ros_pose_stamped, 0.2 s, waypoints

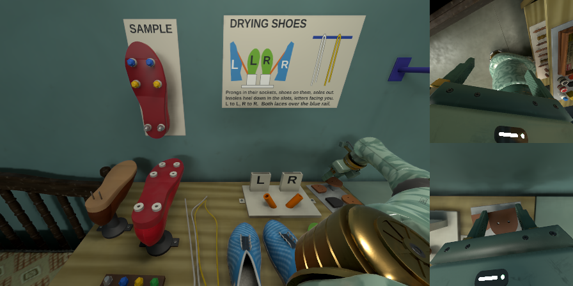R 98 -868 820, 34 -31 -89, -67 -75 0, 58. L 314 177 724, 0 0 -100, 0 -100 0, 110. Base. Head -55 25. Camera 180 -76 1271, 52 -74 -42, -82 -57 0
right_pose: {position: {x: 0.0979, y: -0.8680, z: 0.8200}, orientation: {x: 0.908, y: -0.346, z: 0.220, w: 0.085}}
right_gripper: {position: 0.0585}
left_pose: {position: {x: 0.3135, y: 0.1771, z: 0.7239}, orientation: {x: 1.000, y: 0.000, z: -0.001, w: 0.000}}
left_gripper: {position: 0.1100}
base: {forward: 0.0000, left: 0.0000, turn_left: 0.000}
head: {pan: -0.959, tilt: 0.437}

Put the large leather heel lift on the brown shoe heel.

right_pose: {position: {x: 0.1024, y: -0.8273, z: 0.8585}, orientation: {x: 0.908, y: -0.346, z: 0.222, w: 0.084}}
right_gripper: {position: 0.0485}
left_pose: {position: {x: 0.3134, y: 0.1771, z: 0.7240}, orientation: {x: 1.000, y: 0.000, z: -0.001, w: 0.001}}
base: {forward: 0.0000, left: 0.0001, turn_left: 0.000}
